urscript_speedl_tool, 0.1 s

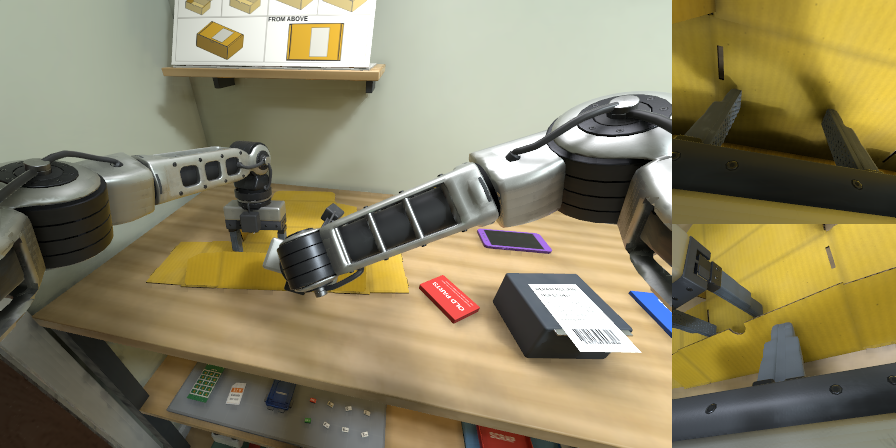R -70 351 381, -19 69 70, 94 33 -7, 0. L -162 381 443, -1 98 -18, 100 0 -5, 83. Base. Head 0 34. Camera 1197, 0 56 83, 100 0 0

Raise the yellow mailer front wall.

speedl(in_tool([-0.051, 0.008, -0.157, -0.22, -0.52, -0.22]), a=5) # right
rq_move(255) # right
speedl(in_tool([0.000, 0.000, 0.000, 0.00, 0.00, 0.00]), a=5) # left
rq_move(60) # left
set_base([0.000, 0.000, 0.00])
set_head([0.00, 0.00])
